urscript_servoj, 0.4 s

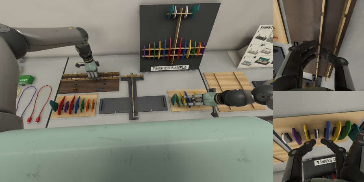R joints 89 104 -123 129 -39 -18 11, 341 -414 55, 34 14 -93, -5 99 14, 12, tips 0 -16 145, 23 101 130, 0 14 146, -23 102 130. L joints 91 26 -125 66 -65 21 -49, 577 270 34, -18 0 -98, 98 0 -18, 11, tips 0 15 145, 23 -14 147, 0 -14 147, -23 -14 147. Torso joints 742. Base. Camera 117 -5 682, 45 -3 -89, -6 -100 0
servoj([1.5573, 1.8106, -2.1530, 2.2460, -0.6867, -0.3102, 0.1897]) # right
rq_move(231) # right
set_thumb([0.000, -0.016, 0.145]) # right
set_index([0.023, 0.101, 0.130]) # right
set_middle([0.000, 0.014, 0.146]) # right
set_ring([-0.023, 0.102, 0.130]) # right
servoj([1.5842, 0.4566, -2.1858, 1.1525, -1.1426, 0.3689, -0.8521]) # left
rq_move(232) # left
set_thumb([0.000, 0.015, 0.145]) # left
set_index([0.023, -0.014, 0.147]) # left
set_middle([0.000, -0.014, 0.147]) # left
set_ring([-0.023, -0.014, 0.147]) # left
set_torso([0.742])
set_base([0.000, 0.000, 0.0000])

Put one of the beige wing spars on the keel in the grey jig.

rq_move(230) # right
set_thumb([0.000, -0.017, 0.145]) # right
set_index([0.023, 0.103, 0.129]) # right
set_ring([-0.023, 0.103, 0.129]) # right
servoj([1.5643, 0.4503, -2.1881, 1.1346, -1.1285, 0.3636, -0.8551]) # left
set_middle([0.000, -0.013, 0.147]) # left
set_ring([-0.023, -0.013, 0.147]) # left
set_base([0.000, 0.000, 0.0001])
